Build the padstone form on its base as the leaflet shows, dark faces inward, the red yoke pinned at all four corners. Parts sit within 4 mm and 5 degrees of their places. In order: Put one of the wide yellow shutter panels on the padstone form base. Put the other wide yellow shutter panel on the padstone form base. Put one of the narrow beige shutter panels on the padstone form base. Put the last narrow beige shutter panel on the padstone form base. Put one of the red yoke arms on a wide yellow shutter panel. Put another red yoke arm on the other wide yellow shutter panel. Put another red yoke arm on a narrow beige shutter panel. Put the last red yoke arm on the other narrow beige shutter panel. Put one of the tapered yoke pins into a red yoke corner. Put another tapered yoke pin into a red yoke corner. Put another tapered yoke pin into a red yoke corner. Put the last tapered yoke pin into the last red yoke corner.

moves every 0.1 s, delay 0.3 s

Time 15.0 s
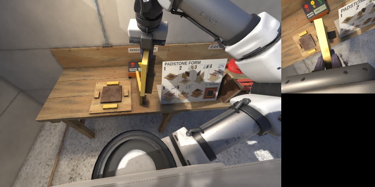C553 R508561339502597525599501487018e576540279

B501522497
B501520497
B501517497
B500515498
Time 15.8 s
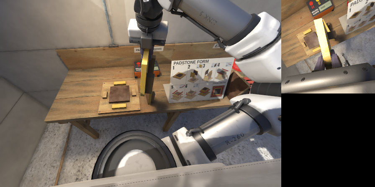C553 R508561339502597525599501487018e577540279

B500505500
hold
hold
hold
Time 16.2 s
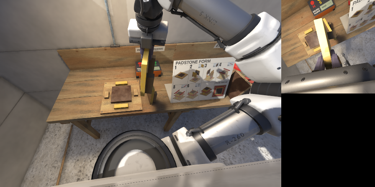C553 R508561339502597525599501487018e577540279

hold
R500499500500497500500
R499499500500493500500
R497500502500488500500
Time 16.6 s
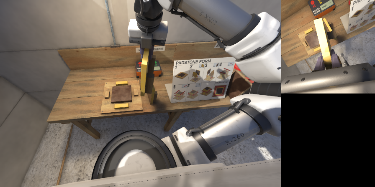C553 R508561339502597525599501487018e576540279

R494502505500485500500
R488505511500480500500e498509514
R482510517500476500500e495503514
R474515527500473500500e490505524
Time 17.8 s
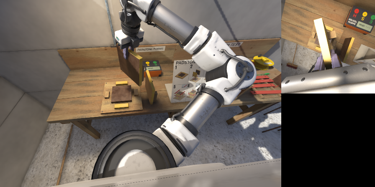C553 R484576362482597517573501569018e566552304

R477519523500471500500
R479520521500471500500
R481522519501472500500
R483524517501473501500
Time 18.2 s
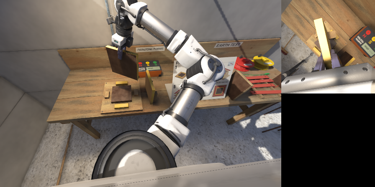C553 R474583373477597508538501592018e556559316

R485528515500475501500
R486537514500484500500
R488544514
R492542510
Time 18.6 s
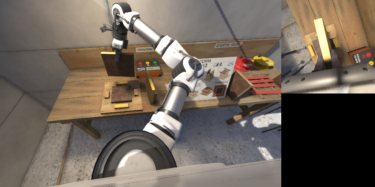C553 R466594380475597499499501600018e547566324

R495535505
R498524502
R500515500
R501506500
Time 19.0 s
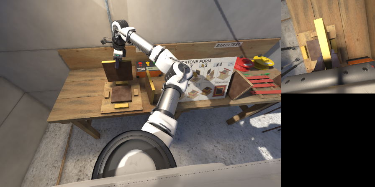C553 R462611385475597496489501599018e541574328

hold
hold
hold
hold
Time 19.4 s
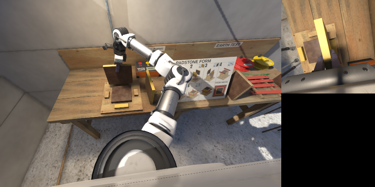C553 R461617385475597496489501599018e541578328

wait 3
R500503499
R501508499
R501513499
R501513500
R501513500501500500500
R501512500
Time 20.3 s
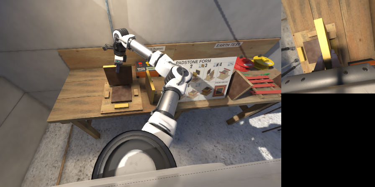C553 R461619385475597496489501599018e542579328

R500510499
R500508500
R500504500
R501501500
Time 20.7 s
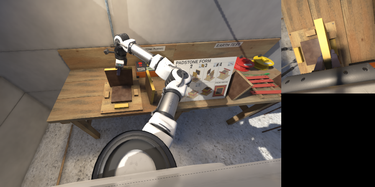C553 R462625385475597497489501599018e543582327

hold
hold
R500502500499500500534
hold
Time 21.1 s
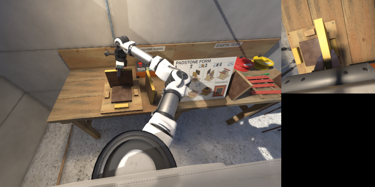C553 R461627385476597497489500599018e543583327

hold
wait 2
R500500500
hold
hold
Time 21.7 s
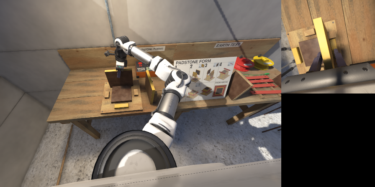C553 R461628385476597497489501599045e543583327

R500496500
R500488500
R502477499
R505467497
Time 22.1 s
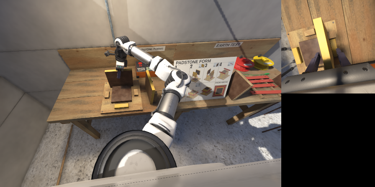C553 R461628385476597496489501599052e543584327

R512461494500502499500
R520460492500506499500e514482492
R526467491499514498500e518486489
R527477491498523497500
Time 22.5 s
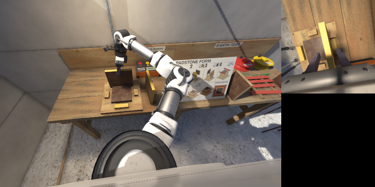C553 R463617384476597497490501599052e543579327

R527486490498528496500
R530491490498530496500
R534495489498531496500
R537498488499531497500
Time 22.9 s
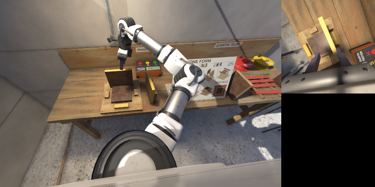C553 R473605381479598501514502599052e550572323

R541501485500530498500
R546504483500530499500
R548506483500531499500
R546507485501531499500e527503466
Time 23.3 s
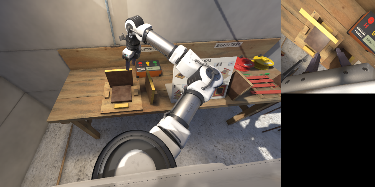C553 R488603376485599508555501584052e560568315

R539509487502530499500e523505469
R532510489502528500500
R524512492502525501500
R518513494501519501500
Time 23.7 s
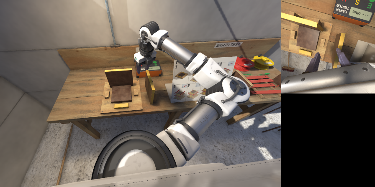C553 R508606369492598516588499547052e575569297

R512513496501512500500
R508514498500506500500
R504511499
R501506499
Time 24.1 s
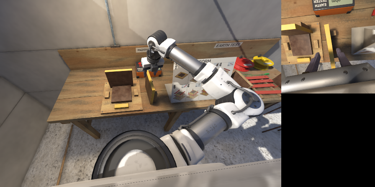C553 R516611366496598520597500522052e579571291

hold
R500500500
hold
hold
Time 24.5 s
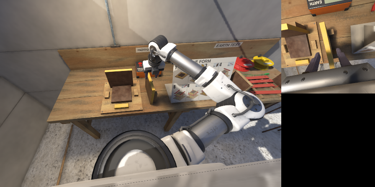C553 R517614366496598520598500519052e580573289

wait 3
R500506502
R499513503
R499521504
R499526505
R499528506
R498527506
